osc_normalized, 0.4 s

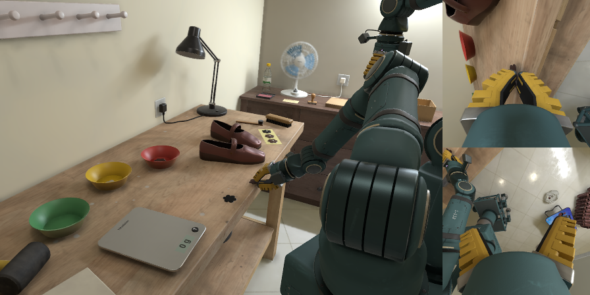R 349 -390 361, 0 0 -100, 0 -100 0, 87. L 533 -118 12, 72 34 -61, -55 -27 -79, 1. Camera -79 550 536, 71 -57 -41, -62 -79 3

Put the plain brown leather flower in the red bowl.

[0.000, 0.000, 0.000, 0.000, 0.000, 0.000, -1.00, 0.130, 0.080, 0.271, -0.051, 0.115, -0.001, 1.00]
